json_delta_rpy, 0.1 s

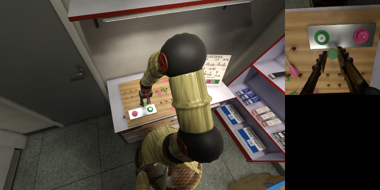R 426 -3 86, 1 1 -100, 7 100 1, 32. Camera 40 167 902, 49 -19 -85, -35 -94 0

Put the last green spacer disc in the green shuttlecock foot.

{"arm": {"position": {"x": -13.1, "y": -8.0, "z": -0.8}, "grip": 0.18}}
